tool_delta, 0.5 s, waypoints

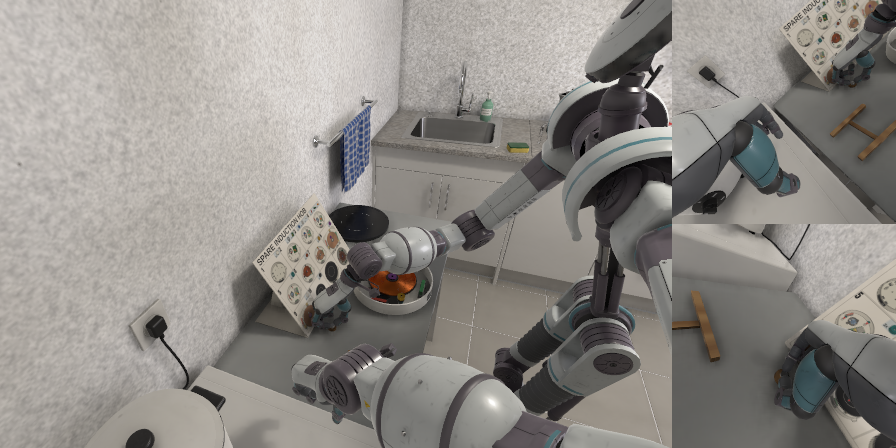R -54 914 780, 0 100 0, -97 0 -24, 1, tips 24 41 133, 27 71 135, 9 54 83. L -66 747 433, -1 100 0, 77 1 -63, 50, tips 21 -10 153, 21 -106 155, 8 -54 93. Base. Camera 1702, -2 56 83, 100 4 0

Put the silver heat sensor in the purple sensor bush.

R500500470500500501499t501505498i501495497m500501496 L500500500499500501499t500500500i500500500m500500499 B499500500
